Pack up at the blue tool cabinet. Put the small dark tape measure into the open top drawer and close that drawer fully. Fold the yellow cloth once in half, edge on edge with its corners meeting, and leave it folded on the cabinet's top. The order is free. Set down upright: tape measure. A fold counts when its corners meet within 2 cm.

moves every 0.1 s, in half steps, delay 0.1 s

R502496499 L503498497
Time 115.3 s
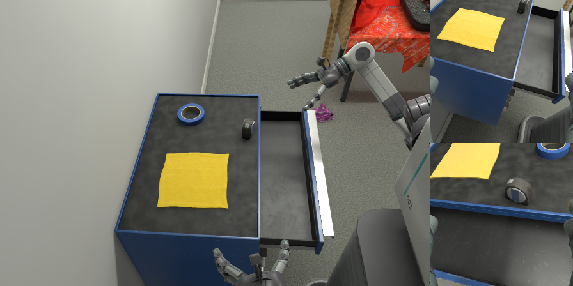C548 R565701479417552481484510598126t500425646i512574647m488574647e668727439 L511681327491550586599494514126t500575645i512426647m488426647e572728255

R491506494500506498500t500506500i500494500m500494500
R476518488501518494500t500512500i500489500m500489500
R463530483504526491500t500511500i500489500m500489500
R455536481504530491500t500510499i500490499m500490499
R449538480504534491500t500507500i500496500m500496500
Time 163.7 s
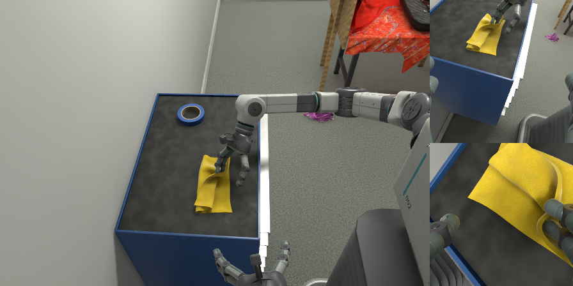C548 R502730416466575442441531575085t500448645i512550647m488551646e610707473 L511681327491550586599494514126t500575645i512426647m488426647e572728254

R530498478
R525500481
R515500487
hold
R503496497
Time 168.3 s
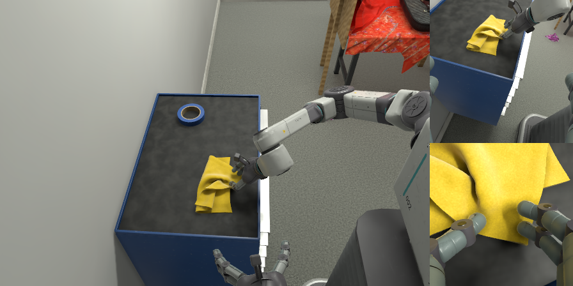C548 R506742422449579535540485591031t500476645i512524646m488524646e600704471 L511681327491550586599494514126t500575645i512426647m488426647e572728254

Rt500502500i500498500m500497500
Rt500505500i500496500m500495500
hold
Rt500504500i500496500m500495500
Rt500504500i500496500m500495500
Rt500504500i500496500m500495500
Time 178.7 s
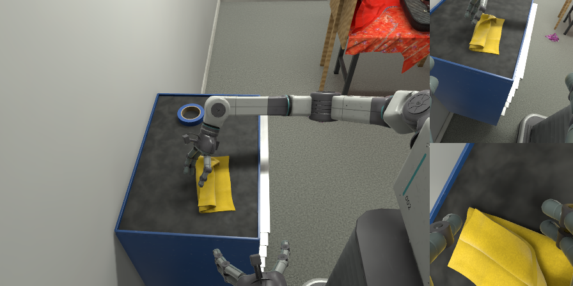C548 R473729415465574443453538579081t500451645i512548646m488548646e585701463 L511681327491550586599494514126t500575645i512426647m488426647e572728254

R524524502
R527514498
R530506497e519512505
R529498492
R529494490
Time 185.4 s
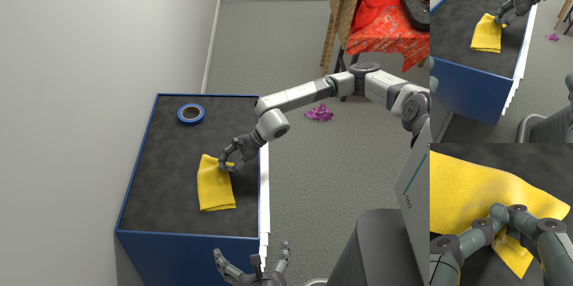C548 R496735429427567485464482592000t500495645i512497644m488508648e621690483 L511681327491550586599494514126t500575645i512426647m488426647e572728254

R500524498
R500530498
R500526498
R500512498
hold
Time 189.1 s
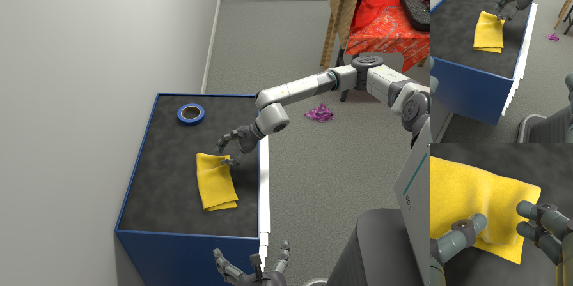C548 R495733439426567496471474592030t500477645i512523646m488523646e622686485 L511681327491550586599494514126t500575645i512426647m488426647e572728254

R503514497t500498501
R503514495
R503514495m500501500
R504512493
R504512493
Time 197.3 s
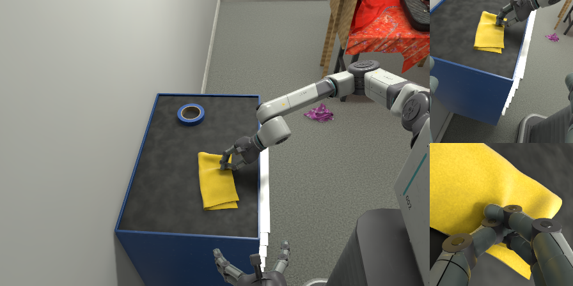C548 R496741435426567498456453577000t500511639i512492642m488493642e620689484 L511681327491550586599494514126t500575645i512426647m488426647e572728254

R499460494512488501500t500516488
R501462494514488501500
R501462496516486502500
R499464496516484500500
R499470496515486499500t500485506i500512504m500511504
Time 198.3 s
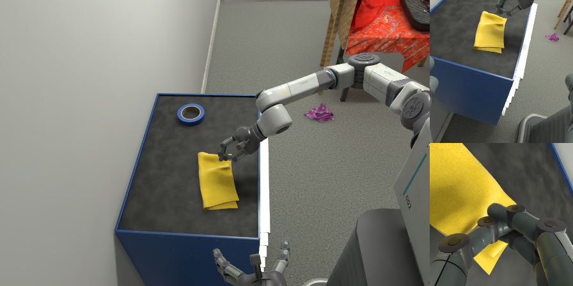C548 R495727434426567498444439556000t500507639i512495643m488496643e619683486 L511681327491550586599494514126t500575645i512426647m488426647e572728254

Rt500487505
hold
Rt500487505m500510504
hold
Rt500487505i500511505
hold
Rt500487505i500512505m500511505
Rt500487505
Ri500513506m500512506
Rt500487506
Rt500487505
hold
Rt500486505
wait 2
Rt500487505m500514506
Rt500486505
hold
Rt500486504
hold
Rt500487504m500514506
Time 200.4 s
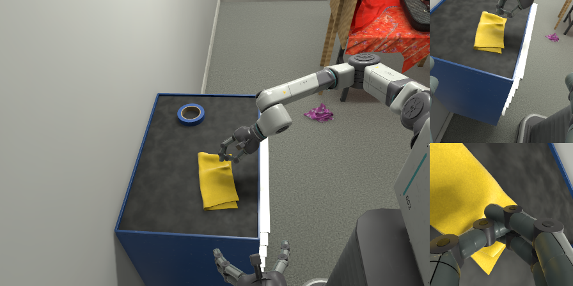C548 R495727434426567498443439556000t500502637i512492642m488492642e619683486 L511681327491550586599494514126t500575645i512426647m488426647e572728254

Rt500489504i500514506m500514506
hold
hold
Rm500514506
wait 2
Rt500490504
R503498497494506501500t500488504i500517507m500517507
R504498499488512499500t500479505i500527508m500525507
R506500499484516500500t500470506i500533508m500537508
R508500502480518499500t500467506i500537507m500534507
R506500501478520499500
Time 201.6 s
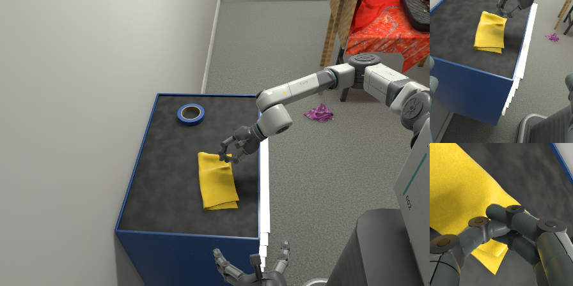C548 R496727434426567498448444565000t500500635i512494641m488494641e619684486 L511681327491550586599494514126t500575645i512426647m488426647e572728254

R506498501478520499500t500469508i500536509m500532509
R506500499480520499500m500519502
R506500499480520499500t500496500i500506500m500508500
R506500499480518499500t500499501i500502499m500504499e507512498
R508500500480518499500i500500499
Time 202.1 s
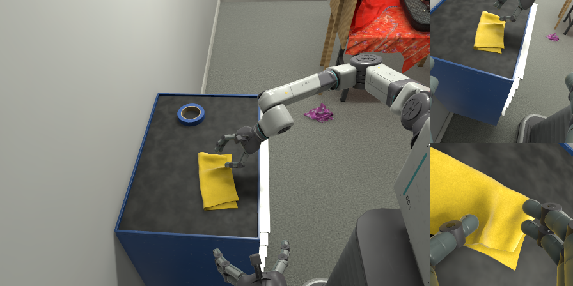C548 R497728435426567498462460583044t500468643i512530649m488529648e621684486 L511681327491550586599494514126t500575645i512426647m488426647e572728254

R508500502480518499500t500501501m500500499
R506498501480520499500i500499499m500499499
R506500501482518500500t500502501
R504500499484514500500
R504498499488512499500
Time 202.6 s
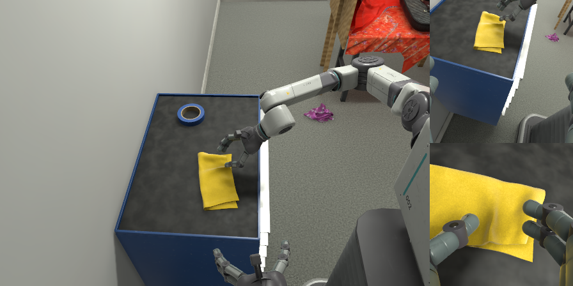C548 R498729435426567498477477595043t500469644i512529647m488529647e622686485 L511681327491550586599494514126t500575645i512426647m488426647e572728254

R504498499492508500500
R504496499496504501500
R502496499498502500500t500501501i500499500m500499500
hold
hold
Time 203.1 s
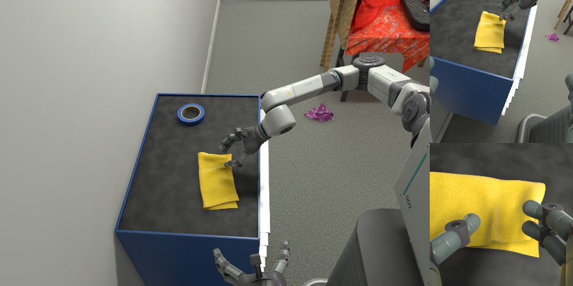C548 R499729436426567498483484597042t500470645i512529647m488529647e623686485 L511681327491550586599494514126t500575645i512426647m488426647e572728254

R498508518500490500500t500502500i500497500m500497500
R493520537498480500500t500504499i500497499m500497499
R491524547498476500500t500511497i500491498m500491498
R491524545498478501500t500503499i500497499m500497499
R493522529498486501500t500498501i500501501m500501501
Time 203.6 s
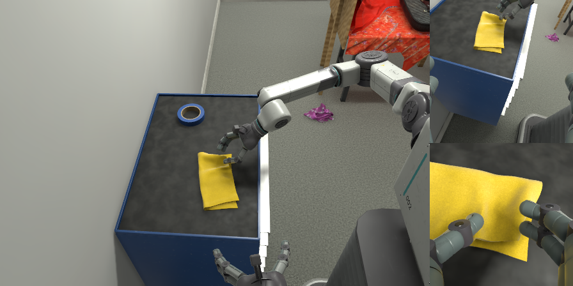C548 R497733442427568489472486595033t500475645i512525646m488525646e625681487 L511681327491550586599494514126t500575645i512426647m488426647e572728254

R497522512
R500520498500498500500i500503501m500503501
R504518493
R504516493
R502512492
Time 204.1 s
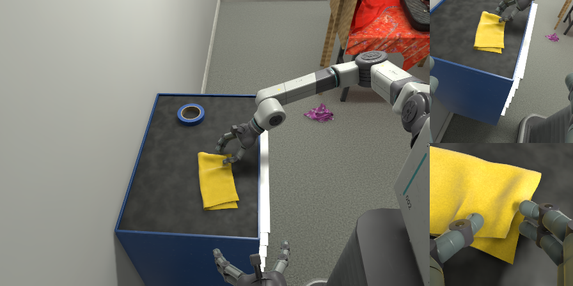C548 R496740446428567483466487593035t500474646i512525647m488525647e626683486 L511681327491550586599494514126t500575645i512426647m488426647e572728254

R501506494
hold
hold
hold
hold
R501496496506496501500t500503500i500497500m500497500
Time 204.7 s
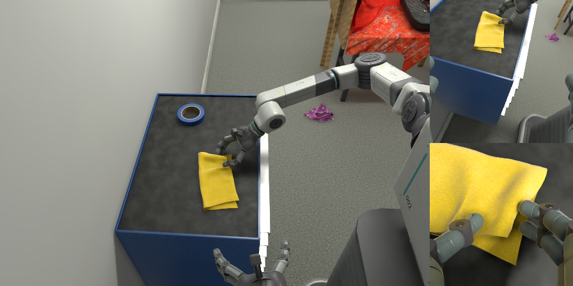C548 R496742445428567483466487593035t500474645i512526647m488526647e625684486 L511681327491550586599494514126t500575645i512426647m488426647e572728254

R501496494510490502500t500505500i500494500m500494500
R503496495510490502500t500505500
R503496497508494502500t500505500i500494500m500494500
R502496499507494504500t500505500i500494500m500494500
R502498500507494504500t500501500i500498500m500499500
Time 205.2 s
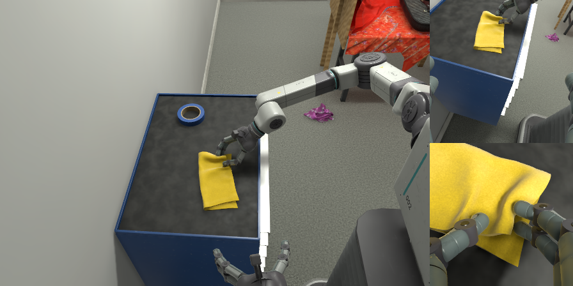C548 R496742444428567483460480589023t500480645i512519647m488519647e625684486 L511681327491550586599494514126t500575645i512426647m488426647e572728254

R504498501506494501500t500513495i500489496m500490496
R504498501506496501500t500524489i500481492m500481492
R502498500504498501500t500526487i500479491m500479491
Rt500515493i500488495m500487495
Rt500508497i500493498m500492498
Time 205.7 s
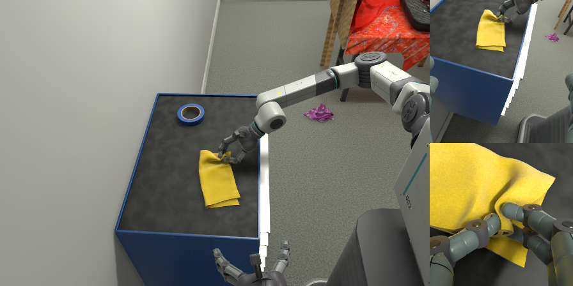C548 R496742445427567483457475587000t500492641i512508643m488509643e625683486 L511681327491550586599494514126t500575645i512426647m488426647e572728254

Rt500504499i500496499m500496499
Rt500501500i500498500m500498500
R502496499t500500501i500499500m500499500
Rt500507498i500494498m500494498
R502496499t500517491i500485493m500485493
Rt500524484i500479489m500478489
Rt500524484i500479489
R503494497t500524485
hold
R501488496506494501500
R501478496512488503500
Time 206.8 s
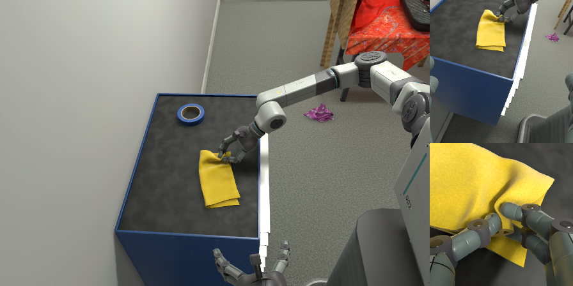C548 R497742445427567483457475587000t500493642i512508644m488508644e626683486 L511681327491550586599494514126t500575645i512426647m488426647e572728254

R501472494518484504500
R500470492521480505500
R500474490523478506500
R502478492521480505500
R501482494519482505500
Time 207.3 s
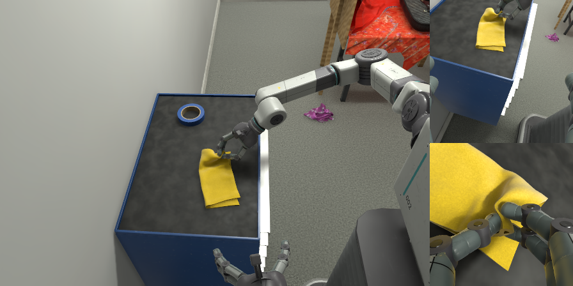C548 R496736444428567483445460573000t500493642i512508644m488508644e625680487 L511681327491550586599494514126t500575645i512426647m488426647e572728254

R501486494516486504500
R501490496507492504500
R501492496503496503500
hold
hold
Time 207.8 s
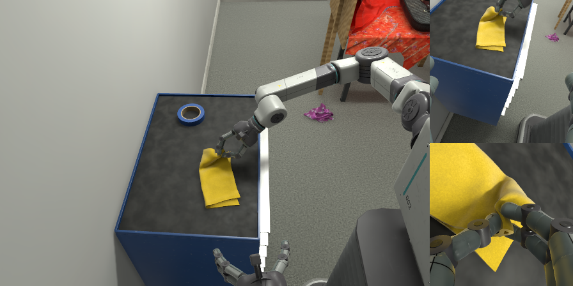C548 R496733443428567483439450562000t500493642i512508644m488508644e625679487 L511681327491550586599494514126t500575645i512426647m488426647e572728254

hold
hold
R507500498504510499500
R511502498507518498500
R513502499509524496500
R515504499511528496500
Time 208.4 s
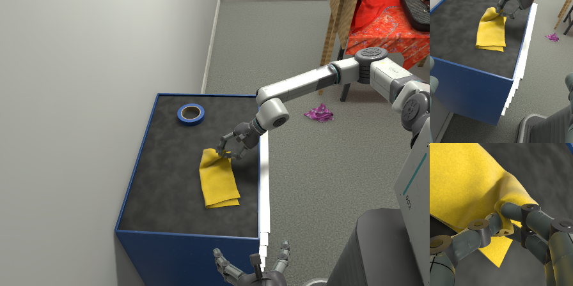C548 R497734443427568491444449565000t500493642i512508644m488508644e624680487 L511681327491550586599494514126t500575645i512426647m488426647e572728254

R515504499513528499500
R513504499511526498500
R508500500509520498500
R506498499507514498500
R507498498
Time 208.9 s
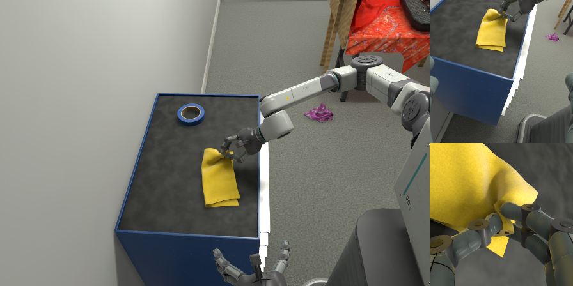C548 R500736444429569514459444572000t500494642i512508644m488508645e622685485 L511681327491550586599494514126t500575645i512426647m488426647e572728254

Rm500479489
R502498499
hold
R502498499500502500500
R502500499498504491500
R504504499494506484500
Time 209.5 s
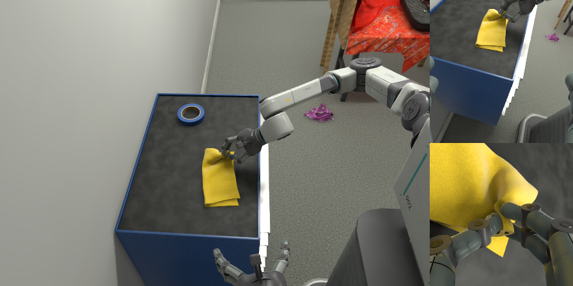C548 R500736444430570516460443572000t500494642i512508644m488508645e621687485 L511681327491550586599494514126t500575645i512426647m488426647e572728254

R504508499491508479500i500480490
R505508497493508478500
R506510493494504482500
R505508489495502486500
R504506482496502491500
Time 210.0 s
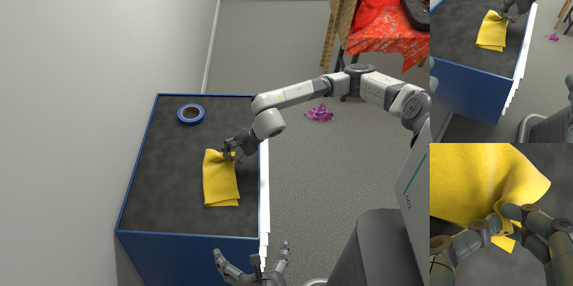C548 R501739444444582514455456578000t500494642i512507644m488508645e616691482 L511681327491550586599494514126t500575645i512426647m488426647e572728254

R505502481497502495500
R505502479
R503500478499502498500
hold
R501496494500500500500
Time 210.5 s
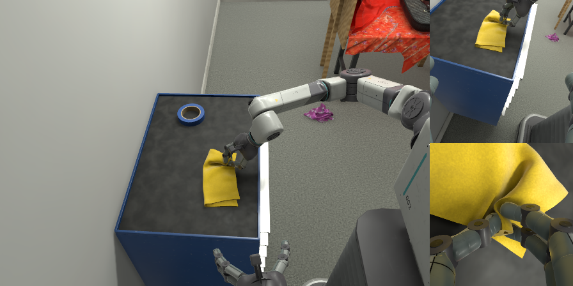C548 R502741439449585513454460580000t500493642i512507644m488508645e613694480 L511681327491550586599494514126t500575645i512426647m488426647e572728254

hold
hold
hold
R500498498498500491500
R500498498494502482500
R499498498493502476500
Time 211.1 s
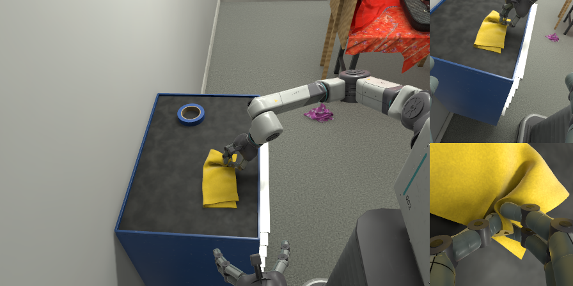C548 R502741438451586512453462580000t500493642i512507644m488508645e611695480 L511681327491550586599494514126t500575645i512426647m488426647e572728254

R499498498492502471500
R499498498493504470500
R499498498493504470500
R499498498494502472500
R501500496493502476500
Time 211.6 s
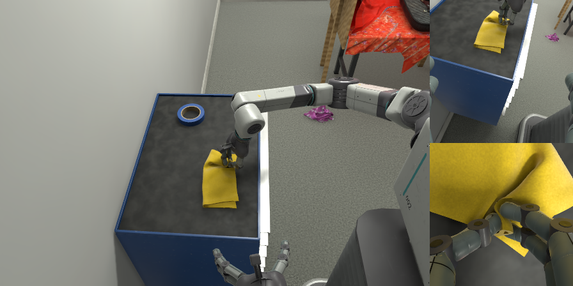C548 R501742438474596506448481583000t500493642i512507644m488508645e601698475 L511681327491550586599494514126t500575645i512426647m488426647e572728254

R501500496494502482500
R502498499497500487500
R502498499
R502498499500500498500
R502498499
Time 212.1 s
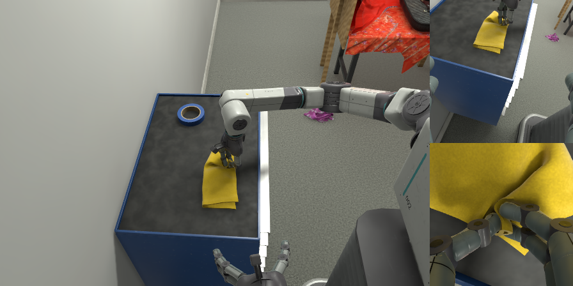C548 R501742438489599502447492584000t500493642i512507644m488508645e594698471 L511681327491550586599494514126t500575645i512426647m488426647e572728254

hold
R502498499500504500500
R501500502498516500500t500514492i500490495m500488494
R503500505496530499500t500495500i500507501m500505500e499512494
R502500507496536501500t500481503i500519503m500517502
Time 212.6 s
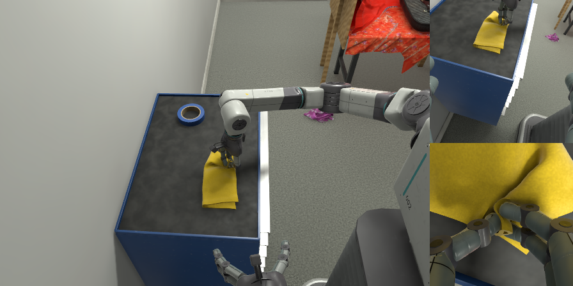C548 R502742438490599502454493588000t500493642i512507644m488508645e594699471 L511681327491550586599494514126t500575645i512426647m488426647e572728254

R502500507498538501500t500478503i500521503m500519502
R504498507498538501500t500479503i500521503m500517502
R505498505496538501500t500484501i500516501m500508500
R505498505496536501500t500489501i500505500m500502500
R507498506498536501500
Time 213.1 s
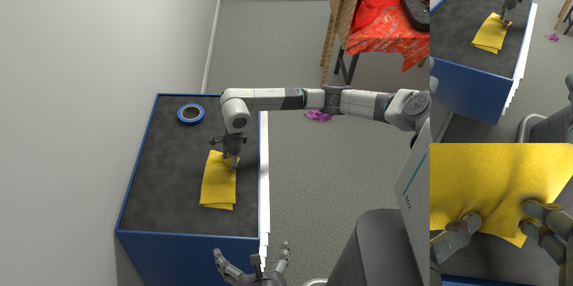C548 R502742440490599502488497599043t500469645i512530647m488527647e595701471 L511681327491550586599494514126t500575645i512426647m488426647e572728254

R507498504498532501500t500508499i500492499m500493499
R507500504498530500500t500524493i500483496m500484495e503512495
R507498506498526500500t500536486i500475492m500476491
R507498506498524500500t500529488i500478493m500479492
R507496506498520501500t500513496i500488497m500488497
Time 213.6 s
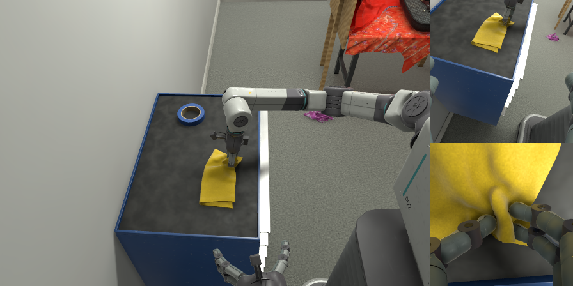C548 R504742442490599502516500599002t500492637i512512642m488510641e597702470 L511681327491550586599494514126t500575645i512426647m488426647e572728254

R507496504498516501500t500502502i500497501m500495501
R506496501500508500500t500497504i500501502m500499502
Rt500496504i500502502m500500502
Rt500495504i500502502
Rt500496503i500502502m500501501
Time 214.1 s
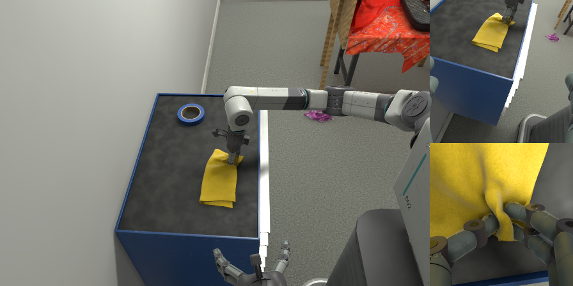C548 R504742443490599502525501597004t500490642i512511644m488510644e598703471 L511681327491550586599494514126t500575645i512426647m488426647e572728254

Rt500497502
Rm500501501
Rt500498501
Rt500498501i500501501
R502496499500498500500t500494501i500505501m500504501
R502496499500494500500t500488501i500511501m500512501
R500496498500490500500t500485501i500515501m500516501
R500494498500490500500t500486500i500514500m500514500
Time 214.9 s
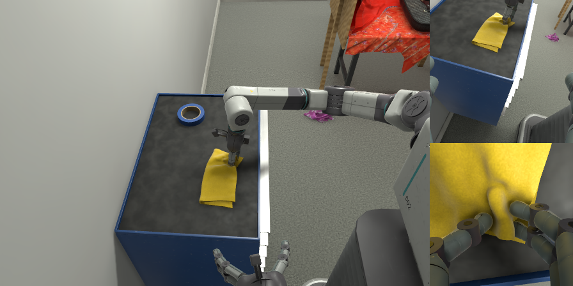C548 R504742443490599502522501597021t500480645i512518646m488517646e598702471 L511681327491550586599494514126t500575645i512426647m488426647e572728254

R502494499500492500500t500489500i500512500
R502496499500492500500t500492500i500508500
R502496499500494502500i500504500
R502494499500494502500t500498500i500499500m500499500
R502496499500494500500t500509499i500492499m500493499
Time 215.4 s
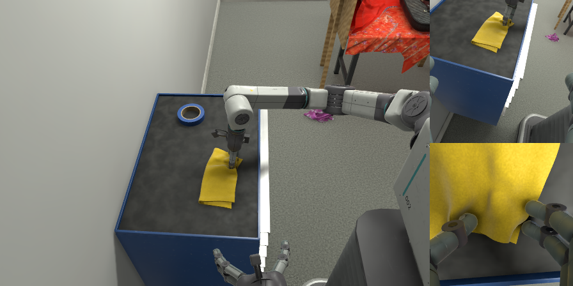C548 R504742443489599501515501599047t500467645i512531646m488529646e598702472 L511681327491550586599494514126t500575645i512426647m488426647e572728254

R502496499500494500500t500521495i500484496m500485496
Rt500530490i500478494m500478493
Rt500521493i500483496m500484495
Rt500507499i500492499m500492499
Rt500497504i500499502m500499503
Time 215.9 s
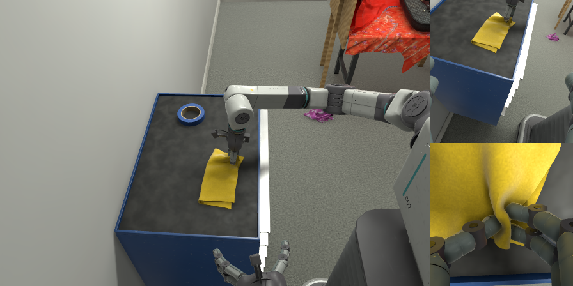C548 R504742443489599500512501599003t500492638i512512642m488511642e599701472 L511681327491550586599494514126t500575645i512426647m488426647e572728254

Rt500495504i500502502m500501502
Ri500502502m500501502
Rt500497502
Rt500497502i500502502m500501502
Rt500497502m500501501
hold
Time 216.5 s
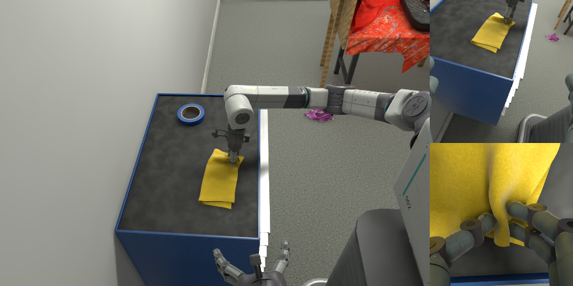C548 R504742443489599500512501599010t500486644i512514645m488512645e599701472 L511681327491550586599494514126t500575645i512426647m488426647e572728254

hold
R501502496
R502506492t500494501i500505501m500506501
R502504490t500485501i500515501m500516501
R500500492t500480501i500520501m500522501
R500500492t500480500i500520500m500521500
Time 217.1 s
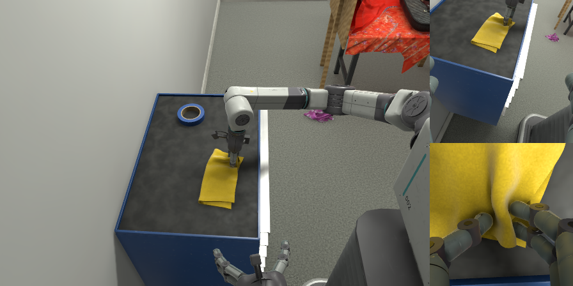C548 R504743442489599500512501599020t500480645i512518647m488517646e598702471 L511681327491550586599494514126t500575645i512426647m488426647e572728254

R501500494t500484500i500517500m500518500
Rt500488500i500513499m500513499
Rt500491500i500510499m500510499
Rm500504500
Rt500506500i500496500m500494500
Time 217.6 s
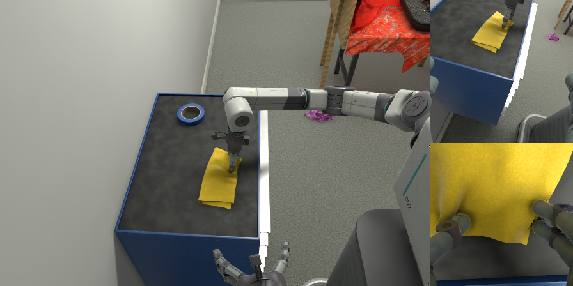C548 R504743441489599500512501599064t500460645i512539646m488541646e598702471 L511681327491550586599494514126t500575645i512426647m488426647e572728254

R503498497t500521497i500483499m500483499
R503494497t500526495i500479498m500479498
R502480500t500511498i500491499m500492499
R502462500502500500500t500483503i500515502m500514502
R503456488504500509500t500466504i500530502m500529502
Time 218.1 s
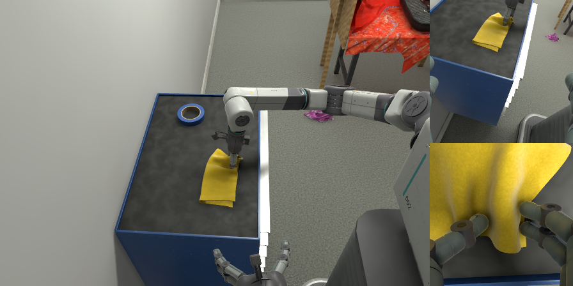C548 R504741441490599500512501599028t500480642i512524644m488525645e598702471 L511681327491550586599494514126t500575645i512426647m488426647e572728254

R503462472506500518500t500469502i500527501m500527501e508502502
R503476460506500526500
R503490451507500532500m500507499
R502498449508502535500i500503500
R502498447508500535500
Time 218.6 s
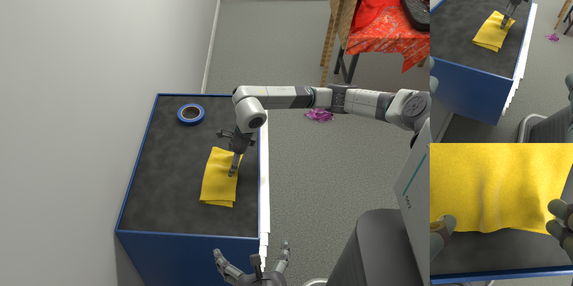C548 R504734434471596506512498599093t500445645i512554646m488555647e601702473 L511681327491550586599494514126t500575645i512426647m488426647e572728254

R502498449509500533500t500499500
R502498455508500529500
R502498466507500524500
R502498476504500517500
R501498486502500509500
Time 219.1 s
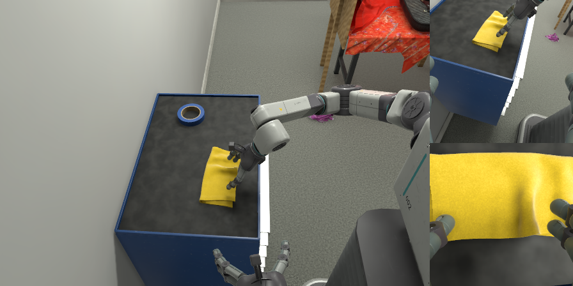C548 R503734422446583513514493599095t500444645i512556647m488556647e606704473 L511681327491550586599494514126t500575645i512426647m488426647e572728254

hold
hold
hold
R503506513500492500500
R505516524500486500500
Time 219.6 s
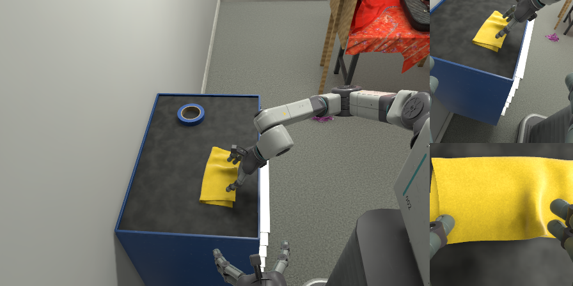C548 R503734420443581513513493599096t500443645i512556647m488556647e606705473 L511681327491550586599494514126t500575645i512426647m488426647e572728254

R505520522500488500500
R503522513e519502505
R501522504498498501500
R502520499
R502510499500500500500
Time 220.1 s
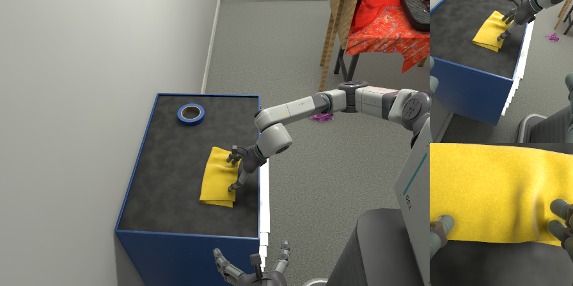C548 R503741425442581509506494600096t500443645i512556647m488556647e612703476 L511681327491550586599494514126t500575645i512426647m488426647e572727254

hold
hold
R501498496t500497500i500502500m500502500
R499498494500502500500t500490500i500508500m500509500
R500498492500504500500t500485499i500512500m500515500
R500498492500504500500t500485498m500515499
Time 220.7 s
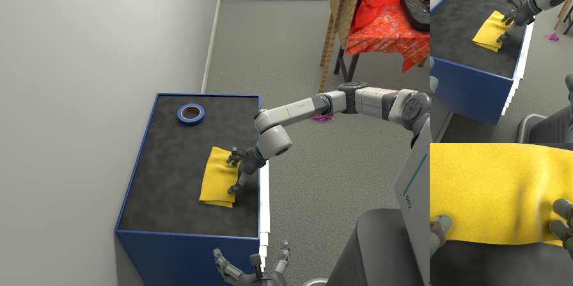C548 R503742424442581509507494600105t500438646i512560647m488560647e612704475 L511681327491550586599494514126t500575645i512426647m488426647e572728254

R500498492500504500500t500489498i500505500m500511499
R500498492
R500496492500502500500t500498500m500499500
R499496494500502500500m500495501
R499498494500502500500t500505501i500499500m500498501
